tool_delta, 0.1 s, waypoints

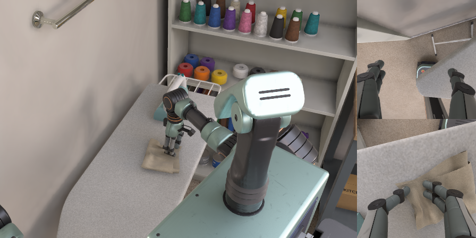R 11 1061 1102, 0 100 -2, -47 -2 -88, 25, tips 0 -22 145, 12 20 147, -12 21 147. L -409 1001 544, 0 100 0, 62 0 78, 126, tips 0 75 145, 12 -74 147, -12 -74 147. Camera 1962, 2 64 77, 100 -3 0

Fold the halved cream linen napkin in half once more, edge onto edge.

R499494499500500498499t500500500i500501500m500500500 L500500500500500500500
